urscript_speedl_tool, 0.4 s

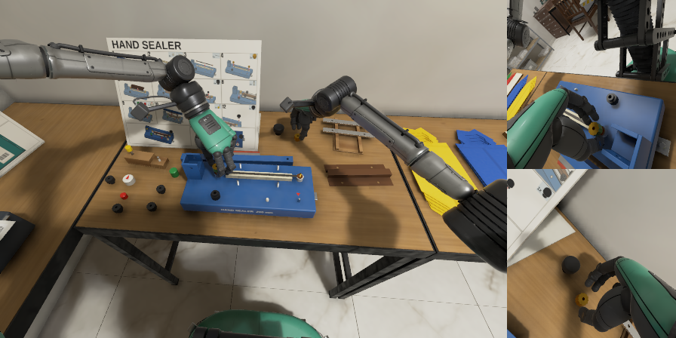R 137 456 508, 0 100 1, -19 -1 98, 33, tips 15 23 124, 24 71 125, 6 71 125, -10 40 66, -21 39 59. L -96 416 335, 0 100 0, -72 0 69, 24, tips 16 -26 124, 24 -65 125, 6 -66 125, -10 -41 58, -22 -41 51. Base. Head 4 43. Camera 497, -1 79 62, 100 1 0

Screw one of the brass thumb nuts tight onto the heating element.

speedl(in_tool([0.000, 0.000, 0.000, 0.00, 0.00, 0.00]), a=5) # right
rq_move(166) # right
set_thumb([0.000, 0.000, 0.000]) # right
set_index([0.000, 0.000, 0.000]) # right
set_middle([0.000, 0.000, 0.000]) # right
set_ring([0.000, 0.000, 0.000]) # right
set_little([0.000, 0.000, 0.000]) # right
speedl(in_tool([0.000, 0.002, 0.000, -0.01, -0.01, -1.81]), a=5) # left
rq_move(187) # left
set_thumb([0.000, 0.000, 0.000]) # left
set_index([0.000, 0.000, 0.000]) # left
set_middle([0.000, 0.000, 0.000]) # left
set_ring([0.000, 0.006, 0.013]) # left
set_little([-0.002, 0.001, 0.006]) # left
set_base([0.000, 0.000, 0.000])
set_head([0.00, 0.00])
